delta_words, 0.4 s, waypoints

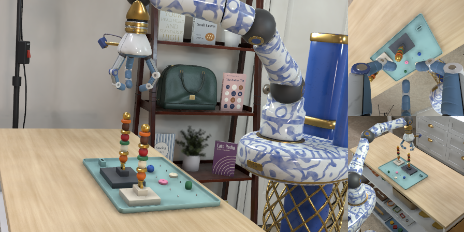R -100 158 1200, -1 100 0, 70 0 72, 44, tips 0 -30 133, 26 15 132, -26 15 133. Camera 406, 2 18 98, 100 -9 0

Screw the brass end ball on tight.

R right 2 up 17 away 26 tipaway 0 open 1t500501500i500500500m500500500
